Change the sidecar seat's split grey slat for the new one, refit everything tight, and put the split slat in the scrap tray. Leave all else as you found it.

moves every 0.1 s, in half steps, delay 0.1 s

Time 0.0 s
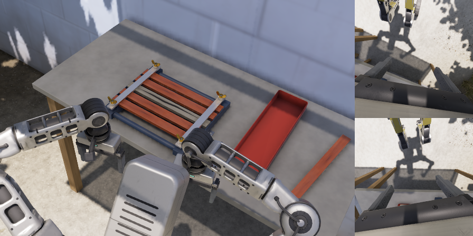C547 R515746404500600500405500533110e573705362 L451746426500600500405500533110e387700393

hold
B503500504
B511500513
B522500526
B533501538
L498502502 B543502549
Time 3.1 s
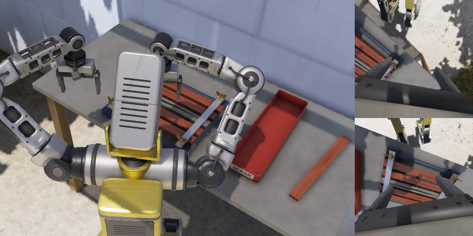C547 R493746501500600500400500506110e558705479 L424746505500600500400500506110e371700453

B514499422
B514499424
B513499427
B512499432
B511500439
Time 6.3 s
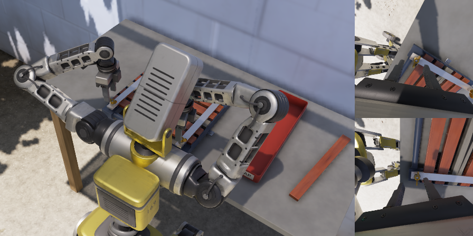C547 R509768478500600500527500596050e564690437 L443768523501600500527500596050e377741511

hold
hold
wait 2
R502514506 L502514506
R505528512 L503528510
R505538512 L503538510
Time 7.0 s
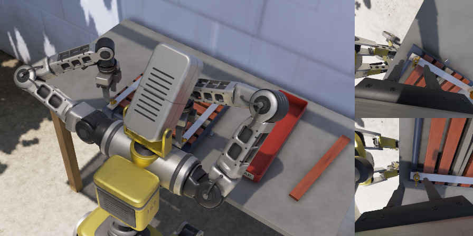C547 R509770479500600500526500597050e564690438 L443770523500600500527500596050e377741511

R504540508 L500540506
R502534504 L500534502
R500524500500502500460 L500524500500500500460
R500512498500502500460 L500512500500500500460
R500504500500500500460 L500504500500500500460
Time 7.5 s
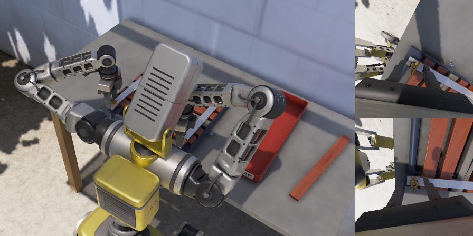C547 R510779480500600500527500596036e563692443 L443779524500600500527500596033e376746511

R500500500500500500479 L500500500500500500482
L500500498
hold
R500500498500496502500 L500500498500498500500
R500500500500478502500 L500500498500480500500
R500500500500458500500e513512509 L500500498498456502500
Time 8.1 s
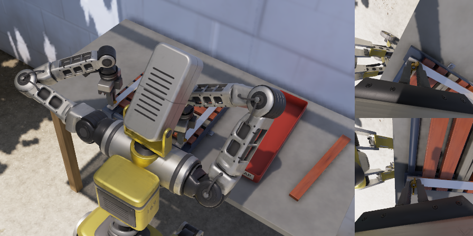C547 R510779480500600500526500597015e564693443 L443779525500600500526500597015e376746511

R500500500500438500500 L500500498498436500500
R500500500500424500500 L500500500500424500500
R500500500500420500500e523528519 L500500500500420500500
R500500500500420500500 L500500500500420500500
R500500500500430500500 L500500500500430500500
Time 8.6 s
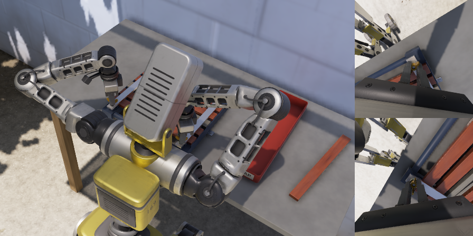C547 R510779480500600500469500595015e569699447 L443779524500600500469500595015e376746511

R500500500500446500540 L500500502500446500540
R500500500500470500540 L498500502500470500540
R500500500500490500538 L500500500500490500528
hold
L500500500
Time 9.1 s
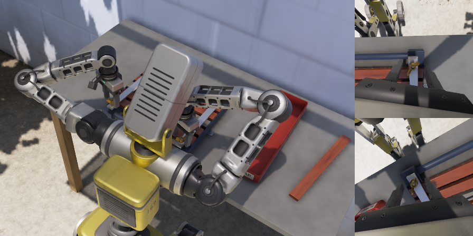C547 R510779480500600500434500575060e572703450 L443779525500600500434500575060e376746511

hold
hold
hold
R491494513 L493494512
R488488529e483494513 L488488527
R503490544498506500500e489500513 L503490544500506500500
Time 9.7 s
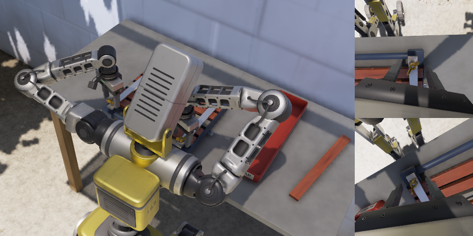C547 R509778481500600500434500575060e572703451 L443778525500600500434500575060e376746511

R517496553500512500500 L517496553500512500500
R501500550500516500500 L501498552500514500500
R470500538500516500500 L470500540500514500500
R449500513500514500500 L449500513500514500500
R443500487502514500500 L445500485500514500500
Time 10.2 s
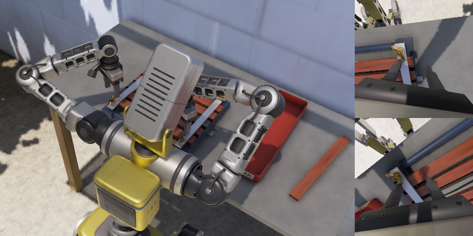C547 R508777493500600499442501581061e567704456 L441777537500600499441501581060e377743512

R458498472502512500500e474488504 L460500472502512500500e485554479
R480498469500508500500e487484489 L480500471502510502500e489516481
R496500470500506502500e497484484 L492500468500508502500e489500483
R498500470500508502500e501486484 L494500466500508502500e489500483
R510500471500510500500 L510500469500510500500
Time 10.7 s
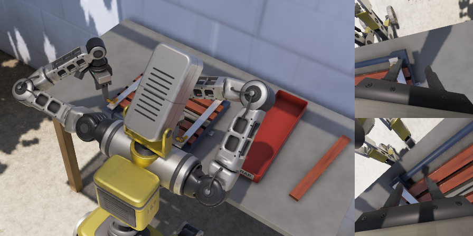C547 R499777487500600500450500587060e561700456 L433777532500600500450500586059e373754507

R537500474500512500500 L538500472498514500500
R559500486498514500500 L559498486500514500500
R569500512498514500500 L569498512500514500500
R556500537500514500500 L556500539498514500500
R533500554500516498500 L531500556500516500500
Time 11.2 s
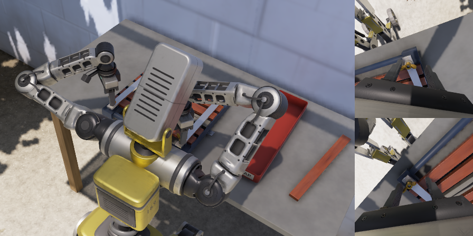C547 R509777484499600500460500592060e569700449 L443777528499600500460500592060e377747513

R497500554500516498500e475502524 L497500552500516498500e504488502
R462500540500514500500e456494531 L464500540500514498500
R445498515502514500500 L445498515502514498500
R439498488502516500500 L439500486502514500500
R454498463500516500500 L456500463502516502500
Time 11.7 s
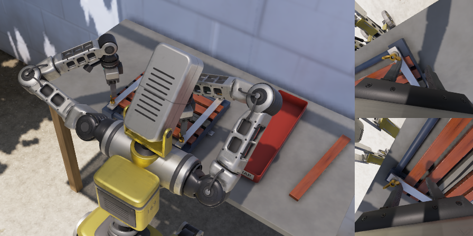C547 R508777494500600500473500596061e564700454 L441777538500600499473501596060e377746513

R485500449500514500500 L485500451500516502500
R521500451500514502500 L521498453500516502500
R552500465500516502500 L552498465500516500500
R568500490500516500500e546500459 L568500490498516500500
R569500518498516498500e537506474 L567500518498514500500
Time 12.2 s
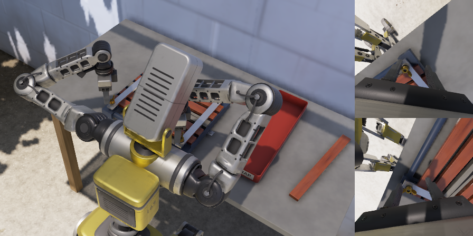C547 R505777484500600500486500599060e565697448 L438777529500600501486499599059e375748511

R546500539498514500500e518510499 L547500541500514498500
R513500553500514500500e493510520 L513500553500514498500
R479500547500514498500e468502534 L479500547500514500500
R452500533500516500500e452494535 L450500531500514500500
R440498508502516500500 L440500506500516500500
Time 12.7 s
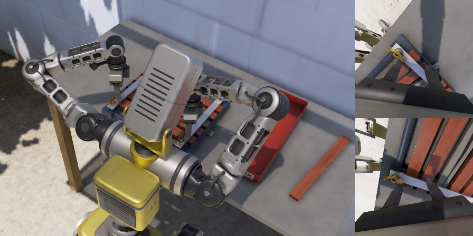C547 R515777492500600499502501600061e567699449 L448777537500600500502500600060e381740517

R445498479502514500500 L445500477502516500500
R469500458500514500500 L471498458502516500500
R505500446500516500500 L505498446500516500500
R537500452500516500500 L537500452498514502500
R562500468500514500500 L562500470498514502500
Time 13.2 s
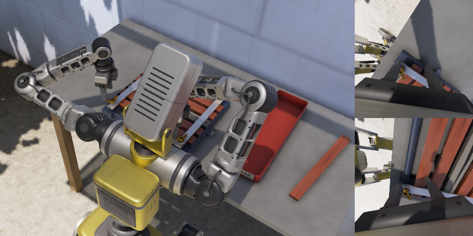C547 R506776487500600500516500599060e560694449 L439776531500600500516499599059e375749511

R570500496500514500500 L570500498498516500500
R560500524500516500500e529508482 L558498525500516500500
R529498544500516500500e501506510 L529500542500514498500e525480523
R495500552498514500500e478504531 L495500552500514498500e504508506
R465500546500514500500 L465500546500514498500
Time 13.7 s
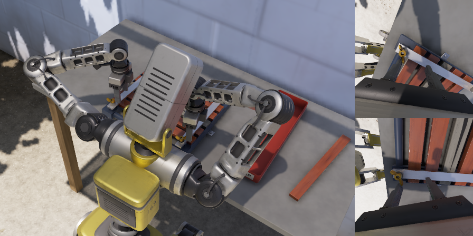C547 R519776488499600500530500595061e569695442 L452776532499600500530501595060e384737519

R443500525500514498500 L443500525500514500500
R442498497502516500500 L442500497502516500500
R458498468502516500500 L458500468502516500500
R487500449500516502500 L489498449500516502500
R521500441500514500500 L521498441500516502500
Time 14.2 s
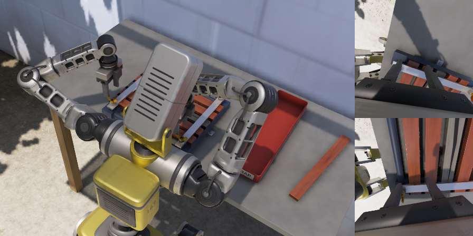C547 R508776491500600500543500590060e559693448 L441776536501600500543500590059e377746513

R545500455500514500500e533490448 L545500455500514500500
R561500480498516500500e538498458 L559500480500514500500
R552500499498512500500 L550500499498512500500
R526500502 L526500504
hold
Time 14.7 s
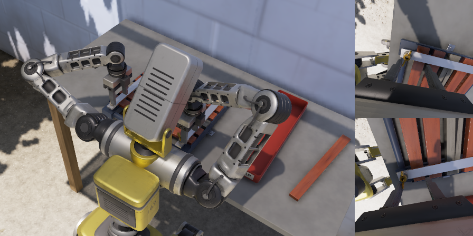C547 R518776483499600500555500584060e566692437 L451776527499600500555500584060e382738518

hold
hold
R490500493 L490500493
R479500485 L479500483
R467502484 L467502484
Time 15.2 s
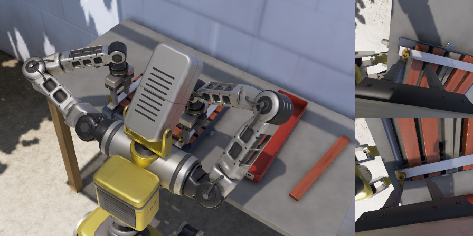C547 R518776482500600500555500584060e566691437 L451776527500600500555500584060e382738517

R461504490 L463504490
R468508498 L470508498
R480510501 L480510501
R492506502
L498502500
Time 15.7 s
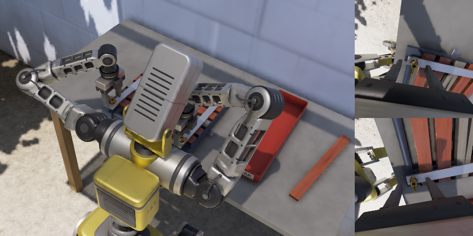C547 R511777480500600500555500584060e561690440 L444777524500600500555500584060e377746512

hold
R500500500500500500460 L500500500500500500460
R500500500500500500460 L500500500500500500460
R500500500500500500460 L500500500500500500460
R500500500500500500469 L500500500500500500469
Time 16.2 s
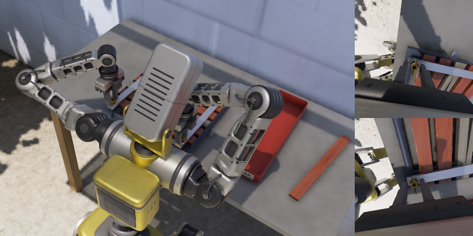C547 R510778480500600500555500584020e561690440 L443778524500600500555500584020e376747512

hold
hold
R500500500500496500500 L498500498500496500500
R500500500500478500500 L498500498500476500500
R500500500500454500500 L498500498500452502500
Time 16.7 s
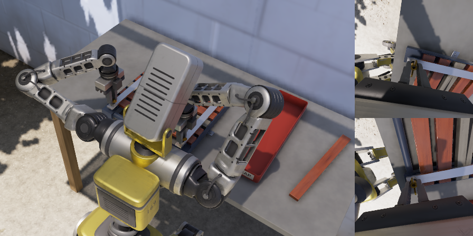C547 R510778480500600500554500584016e561690441 L444778525500600500554500584016e376747512

R500500500500426500500e527522516 L500500500500428502500
R500500500500410500500 L498500500498412500500
R500500500500420500500 L498500500500418500500
R500498500500440500500 L500500500500438500500
R500494500500466500500 L500494500500466500500
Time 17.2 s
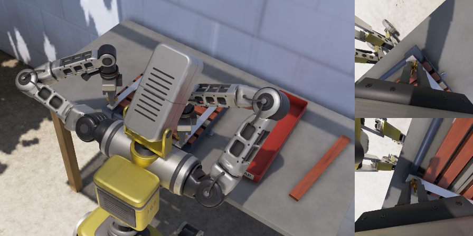C547 R510778480500600500488500599016e568697445 L443778525500600500488500599016e376747512

R500492500500488500500 L500490500500488500500
R500494500
L500498500
hold
hold
R510492499500492500500 L493492510500492500500
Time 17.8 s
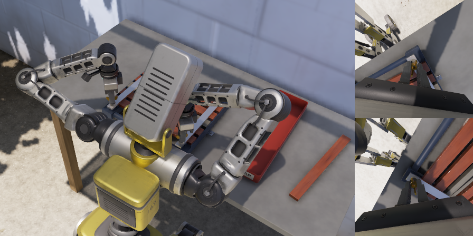C547 R510776480500600500478500598016e569698446 L443776525500600500478500598016e377746512

R524484501500480500500e523506485 L483486523500480500500
R550488501500456500500e547522477 L467488548500456500500
R574498500500436500500e568540470 L450496573500436500500
R590504501500424500500e578556463 L439504590500424500500
R592512501500422498500e572560462 L435512594500422502500
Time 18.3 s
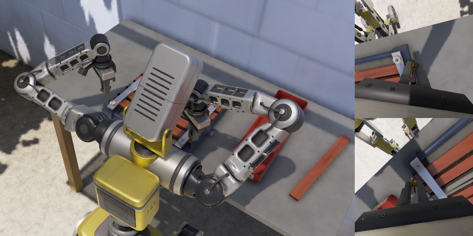C547 R520774480499600500450500587016e579703441 L436774535500600499450501587016e375749511

R576542501500440498500e555558475 L443540584500440502500
R556572501500464498500e539552490 L456568565502464502500
R532580500e524540503 L470580542502484502500
R514570499500496500500e511528511 L485574523
R504548500 L495554510
